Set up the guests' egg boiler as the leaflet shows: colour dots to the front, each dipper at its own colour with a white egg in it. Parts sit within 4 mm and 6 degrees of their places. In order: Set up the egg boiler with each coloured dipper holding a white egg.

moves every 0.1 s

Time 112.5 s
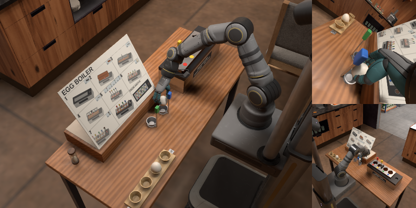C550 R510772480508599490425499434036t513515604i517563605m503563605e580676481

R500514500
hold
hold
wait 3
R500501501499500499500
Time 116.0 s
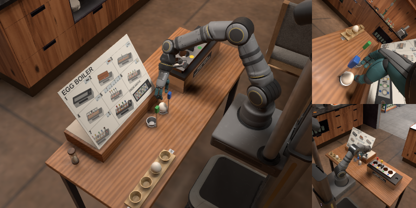C550 R510761480507600495449499414034t513516605i518563606m503562605e580675480

R502482499503464507500t500499500i500498500m500499500
R502483500502465508500t500505499i500494499m500496499
R502483500501465508500t500502500i500498500m500498500
R503482500500465508500t500503500i500498500m500499500
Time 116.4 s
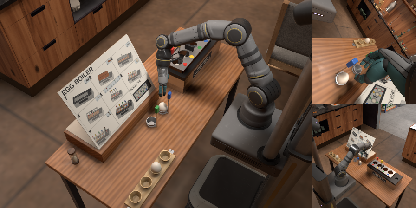C550 R511755480499600499488499401029t513518604i518559605m503560605e578677481

R503482500500464508500t501507499i500496499m500497500
R503483500499464508500t500501500i500501500m500499500
R504483500498465508500
R505483500497465507500m500501500
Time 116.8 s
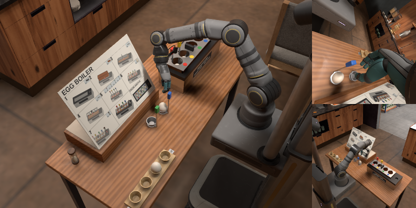C550 R511749480490599497529500404026t513521604i518559605m503559605e576679482

R506484500496465507500i500501500m500501500
R508486499496465507500e493503498
R510489498495465506500e494502497
R512495498495466506500
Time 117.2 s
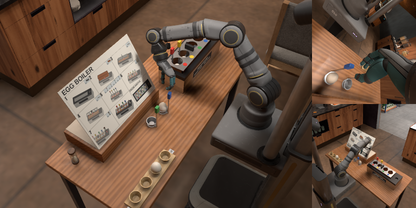C550 R514744479485598487565500424028t513519604i518560605m503559605e574680482

R512501498494467505500
R510507499495471504500
R507510499495476503500
R504513500497484501500
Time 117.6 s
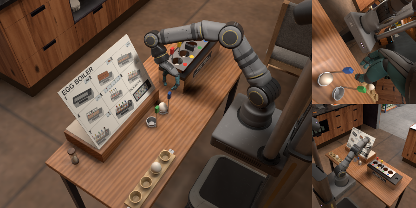C550 R517745478486596476587500451028t513519604i518560605m503559605e573681482

R503514500498491501500
R501510500
R501505500500498500500
hold
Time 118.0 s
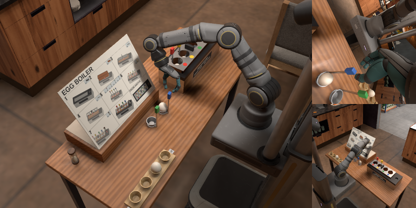C550 R518749478487595473591500458028t513519604i518560605m503559605e572683483

hold
hold
R500506500
R500513500501501500500
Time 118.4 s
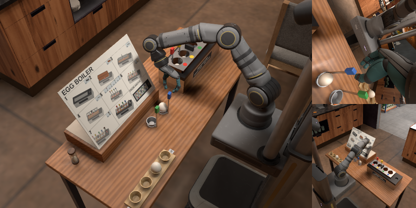C550 R518749477488596473591500458028t513519604i518560605m503559605e572683483

R500521500e497508507
R500525500t500502500i500498500m500497500e497510510
R500524501500500500500t500505500i500496500m500495500
R500519500i500496500
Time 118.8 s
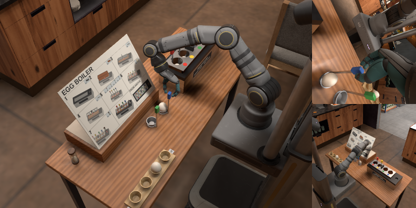C550 R518757477488596474591500458024t513521604i518558605m503557605e571686486

R500511501t500504500i500496500m500495500
Rt500504500i500496500m500495500
Ri500495500m500495500
Rt500504500i500495500m500495500
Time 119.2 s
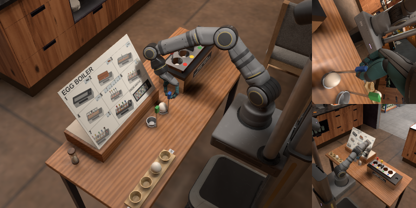C550 R517760477488596474591500458014t513526604i518553605m503551605e570687486

Rt500504500i500495500m500499500
Rt500499500i500495500
Rt500503499i500498499m500498499
R500500500t501509497i500496498m500496498
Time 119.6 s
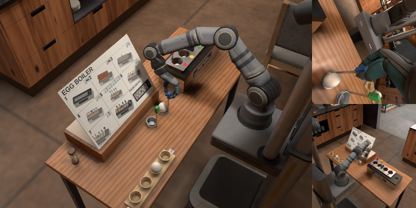C550 R518760477488596474591500458012t513526605i518549606m503550605e570687486

Rt501515495i499494497m500495498
Ri499493497
Rm501495498
Ri500492497
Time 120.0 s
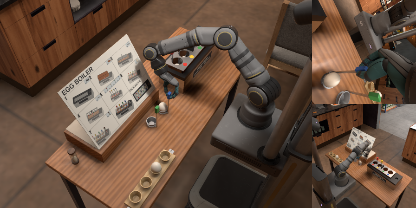C550 R517760477488596474591500458010t513528604i517550605m503550605e570687486

R500495501
R500487501
R501473501500501500500
R502458503500502500500
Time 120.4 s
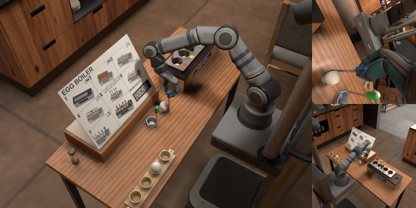C550 R517757477488596474591500458010t513528604i518550605m504550605e571686486

R503446506500508500500
R505439512500518501500
R506440516500527501500
R508447521500533501500
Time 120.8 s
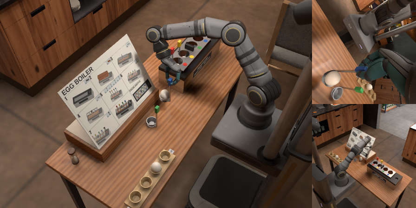C550 R518738481483596477582501443010t513528604i518550605m504550605e577679484

R510456525500536500500
R511464529500537500500
R512470533500538500500
R513476537500538500500
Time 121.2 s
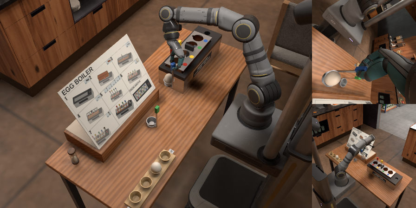C550 R522725490475596486552501415010t513528604i518550605m504550605e587673482

R513481540500538500500
R514485542500537501500
R514488543500537501500
R515490544501537500500
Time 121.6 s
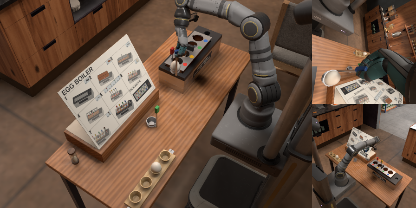C550 R526719503471596498511501401010t513528604i518550605m504550605e594669480

R514491544501538500500
R514491544501538500500
R514491543501538500500
R514491543500538500500
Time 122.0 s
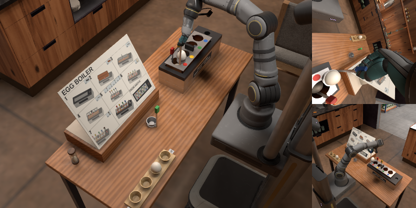C550 R531717518473596511468502405010t513528604i518550605m504550605e599668478

R513491544500538500500
R513491544501537500500
R513491544501537500500
R513491543501537500500
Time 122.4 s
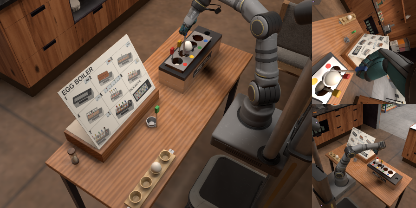C550 R536714533481596522431502428010t513528604i518550605m504550605e601667477

R513491544501538500500
R512491544501538500500
R512491544501538499500
R512491544500538499500
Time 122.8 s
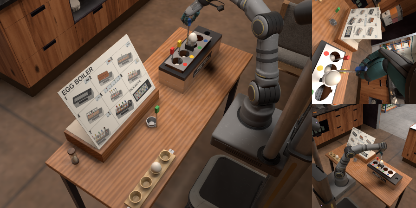C550 R541711548492596528407503464010t513528604i518550605m504550605e602666476

R512491545500538499500
R512492545501537500500
R512494545501537500500
R512498545501538499500
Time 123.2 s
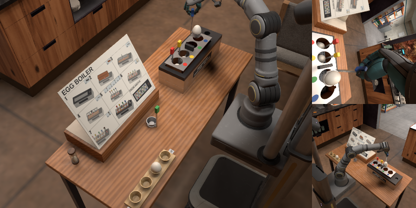C550 R546708563505596528400503506010t513528604i518550605m504550605e601668479

R512504544500537499500
R511512543501536499500
R509521538501531499500
R507531530501522499500
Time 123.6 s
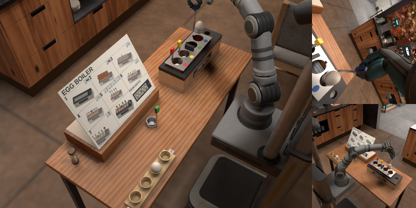C550 R551711577517596524411504546010t513528604i518550605m504550605e597671484

R504534519500512499500
R502530510
R501520504500502500500
R500511501
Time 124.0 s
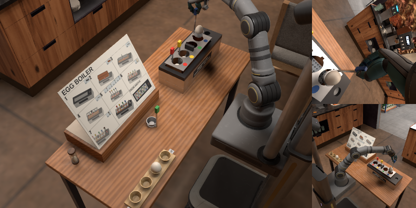C550 R552721582520596521417505556010t513528604i518550605m504550605e595673487

hold
hold
hold
hold
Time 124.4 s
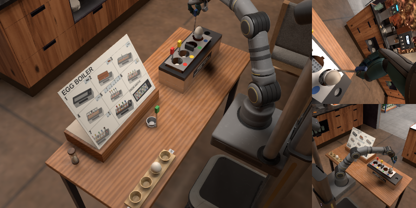C550 R552723582520596522417504556010t513528604i518550605m504550605e595673487

hold
R500499499
R499499499
hold
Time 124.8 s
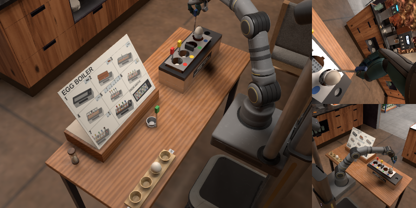C550 R552723581520596522417504556010t513528604i518550605m504550605e595673486

hold
R500499500
hold
hold
R499500500501499499500
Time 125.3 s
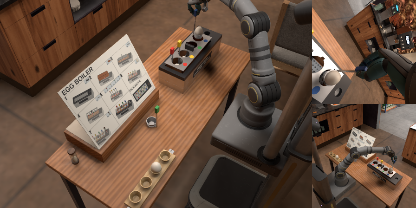C550 R552722581520596522417504556010t513528604i518550605m504550605e595673486

R499501501502498498500
R499504501
R499507501501498498500
R500510500
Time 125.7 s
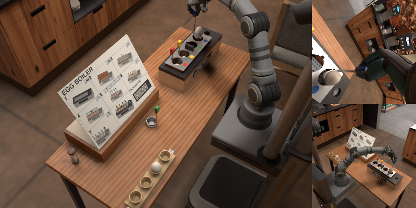C550 R552724582521595524416505555010t513528604i518550605m504550605e595673486

R500511500
R500508500
hold
hold
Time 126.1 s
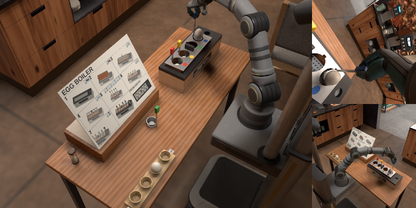C550 R552727582521595524416505554010t513528604i518550605m504550605e595673487

hold
R501507500
R501516501500501499500
R501528501
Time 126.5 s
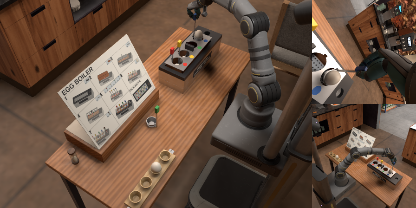C550 R552730582522595524416506554010t513528604i518550605m504550605e595673487

R501536501
R501540500
R501538500
R500530500
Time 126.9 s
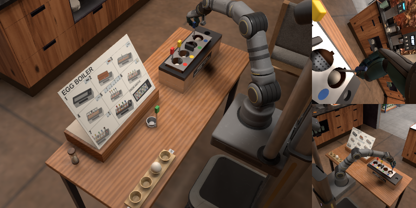C550 R552742582522595524416506555010t513528604i518550605m504549605e594675489

R500522500
R499512500
hold
hold
R500501500i500493498
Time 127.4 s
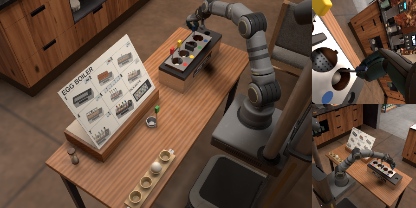C550 R552746582522595524416506555010t513528604i518550605m504549605e594676490

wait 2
R500502500t500506498i500497499m500498499
Rt499500500i499500500m500499500
Rt500499500i500501500m500501500
Rt500499500i500502500m500502500
Rt500498500i500502500m500503500
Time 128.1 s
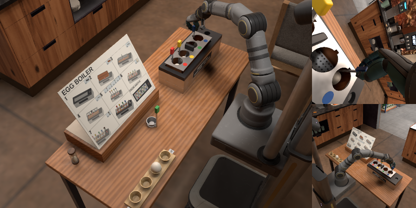C550 R552747582522595524416506555013t513525604i518551605m504551605e594676490

Rt500498500i500503500m500503500
Rt500494500i500506500m500507500
R500498500t500496500
R500491500i500504500
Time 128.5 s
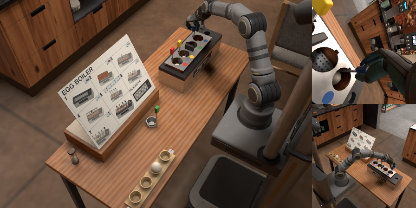C550 R552747582522595524416506555024t513521604i518557605m504557605e594676490

R500481500t500499500
R498466496499499501500i500501500
R494455490499498501500t500497500i500503500m500502500
R487454474498493502500t500492500i500508500m500508500
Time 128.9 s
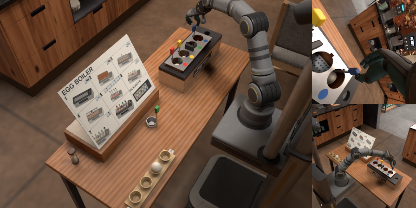C550 R551736580521595523416506554028t513519604i518559605m504559605e594674488

R480461459497488502500t500487500i500513500m500513500
R473474446496483502500t500488500i500512500m500512500
R469487441495480502500
R465498439494479502500
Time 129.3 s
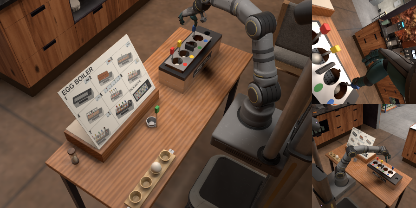C550 R542728563514596523407505537053t513507604i518572605m504572605e597668479

R464504439494479503500
R463509438493480502500
R464511439494481502500
R464513439494481501500
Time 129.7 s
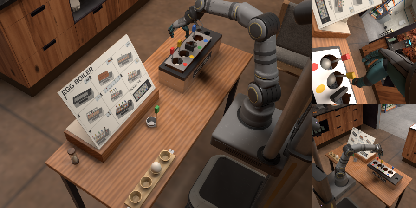C550 R529730543507598519401504514054t513506604i518573605m504573605e598665473

R465513439494482501500
R467513438494483501500
R468513437494484501500
R470512436495484500500
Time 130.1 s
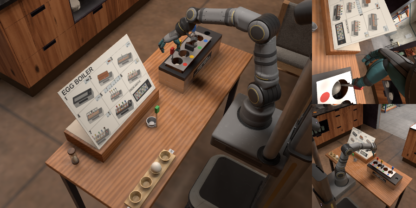C550 R518735522503599514400504494054t513506604i518573605m504573605e597664469

R472512435495484500500
R475511434495485500500
R477511434495485500500
R479511433495486499500
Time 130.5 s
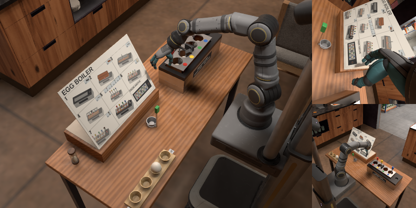C550 R509739500501600509403503477054t513506604i518573605m504573605e595664466

R481511432495486499500
R485511431495486499500
R487511431496486499500
R490511431496486499500
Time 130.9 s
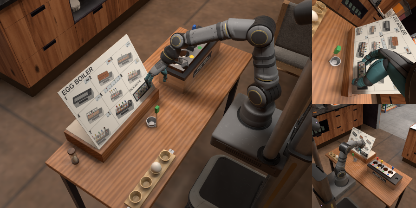C550 R503742477501600505408503461054t513506604i518573605m504573605e593664464

R492511430496486499500
R495511430495486499500
R497511430495486498500
R500512430496485498500
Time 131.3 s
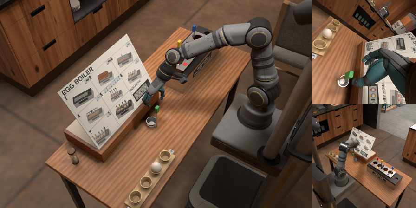C550 R501746453503600500415502447054t513506604i518573605m504573605e590664463

R502513430496485498500
R503514430496485498500
R504515431495484498500
R504517431495484497500
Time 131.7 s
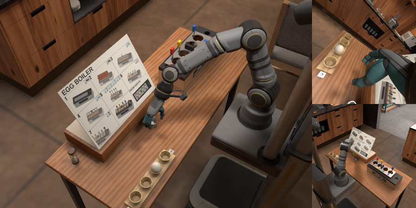C550 R501751430506600496426502432054t513506604i518573605m504573605e585666462

R504520432495483497500
R503523433496483497500
R502527437496484497500
R501530446497487497500
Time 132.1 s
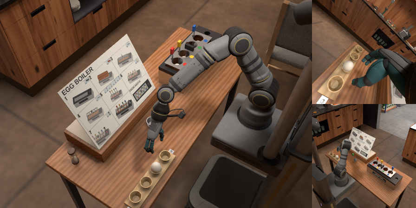C550 R502759407510599494441501420054t513506604i518573605m504573605e573672461

R501531458498492498500
R500528473
R500522486
R500513495
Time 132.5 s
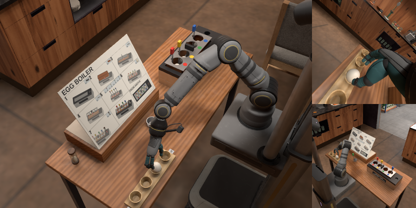C550 R502768398512599493445501417054t513506604i518573605m504573605e564678458

hold
hold
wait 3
R500499502500499500500
hold
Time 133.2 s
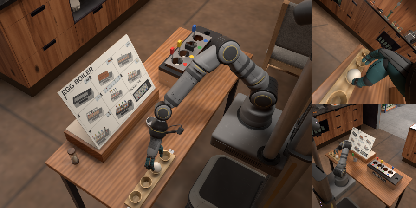C550 R502769398512599493445501417054t513506604i518573605m504573605e563679459

hold
hold
R500506502499501500500
R499512502499501501500
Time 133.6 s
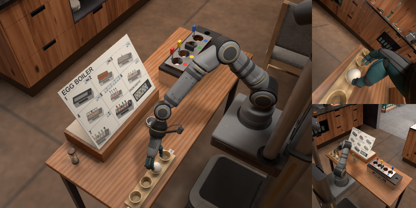C550 R502769398512599493445501416054t513506604i518573605m504573605e563679459

R499521502
R500525501t500504500i500496500m500497500
R500524501t500506500i500494500m500495500
R500519501
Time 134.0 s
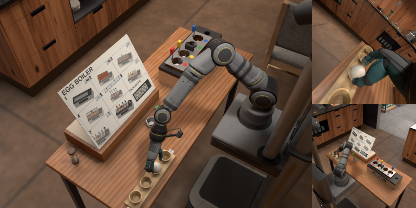C550 R501777398511599492445500417049t513509604i518570605m504570605e560684460

Rt500505500i500495500m500495500
Rt500504500i500495500m500495500
Rt500504500i500495500m500495500
Rt500504500i500495500m500495500
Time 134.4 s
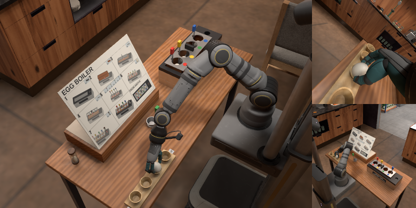C550 R501780398511599492445500417038t513513605i518564605m504564605e558685461

R501500501t500501500i500499500m499500500
Rt500507499i499496499m500499499
R501500501t501512498i499493499m500497499
Rt501513498i499491499m500495499
Rt501513498i500490499m500494499
Rt501513498i500490498
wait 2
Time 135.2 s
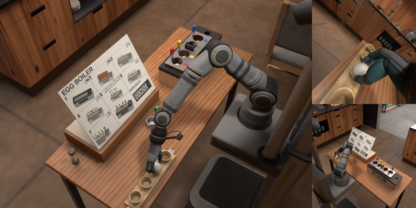C550 R501780398511599492445500417036t513515604i518563605m503563605e558685461

R500491501
R500481502
R500466506500501500500
R500455513500503500500
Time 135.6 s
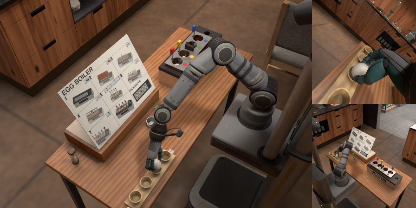C550 R501773399511599492444500417036t513515604i518563605m503563605e561682460

R498449527500506500500
R497450541500509500500
R496453552499511500500
R496456557499512500500
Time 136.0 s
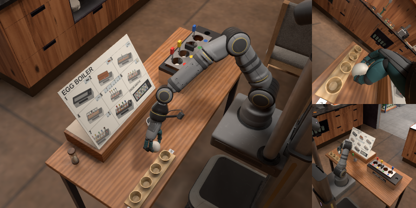C550 R500757412510599491436499423036t513515604i518562605m503563605e572673463

R495457558500512500500
R495458559500512499500
R495458559500512499500
R495458559500512499500
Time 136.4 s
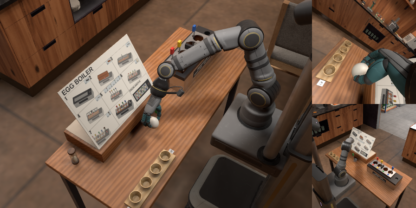C550 R499743431509599489426499433036t513515604i518562605m503563605e583667464

R495457559500512500500
R496459558500511500500
R495468558500512500500
R496483556500512500500
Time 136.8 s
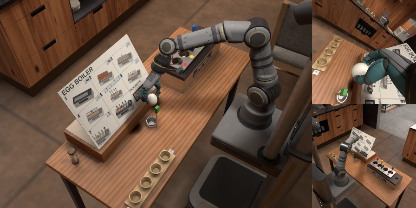C550 R498731450507599488417499444036t513515604i518562605m503563605e589665464

R496512544500511500500
R498540530500510500500
R499561517500508500500
R499569510500506500500t500514497
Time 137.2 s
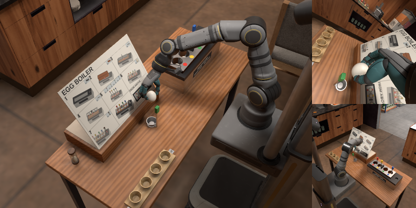C550 R497743460506599487412499453036t513515604i518562605m503563605e588666468

R500570506
R500568503501502500500
R500561502
R500552501
